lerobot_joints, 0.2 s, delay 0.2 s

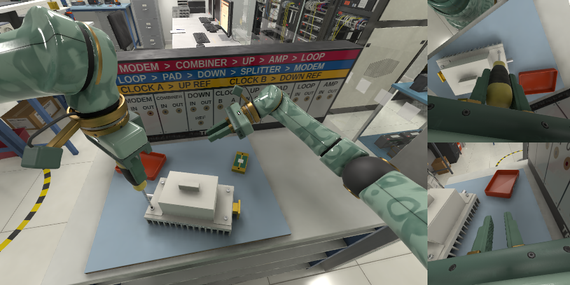R joints 65 26 -48 71 -96 89 86, 568 -53 128, -9 88 -46, 100 10 0, 20. L joints 108 36 -82 122 145 -120 -94, 380 119 218, 1 0 -100, 67 74 0, 29. Torso joints 303. Base. Head -7 44. Camera 161 -10 492, 71 -9 -70, -12 -99 0
{"right_j1.pos": 64.9, "right_j2.pos": 25.8, "right_j3.pos": -47.9, "right_j4.pos": 70.7, "right_j5.pos": -96.4, "right_j6.pos": 88.7, "right_j7.pos": 85.5, "right_grip.pos": 18, "left_j1.pos": 108.5, "left_j2.pos": 36.2, "left_j3.pos": -82.0, "left_j4.pos": 122.1, "left_j5.pos": 144.9, "left_j6.pos": -120.0, "left_j7.pos": -94.1, "left_grip.pos": 26, "t1.pos": 302.8, "forward.pos": 0.0, "left.pos": 0.0, "turn_left.pos": 0.0, "pan.pos": -7.1, "tilt.pos": 44.1}

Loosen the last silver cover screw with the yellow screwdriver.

{"right_j1.pos": 65.0, "right_j2.pos": 25.8, "right_j3.pos": -47.9, "right_j4.pos": 70.6, "right_j5.pos": -96.4, "right_j6.pos": 88.8, "right_j7.pos": 85.5, "right_grip.pos": 18, "left_j1.pos": 118.5, "left_j2.pos": 36.6, "left_j3.pos": -93.5, "left_j4.pos": 121.8, "left_j5.pos": 142.6, "left_j6.pos": -107.6, "left_j7.pos": -51.9, "left_grip.pos": 0, "t1.pos": 302.4, "forward.pos": 0.1, "left.pos": -0.1, "turn_left.pos": 0.0, "pan.pos": -7.1, "tilt.pos": 44.1}
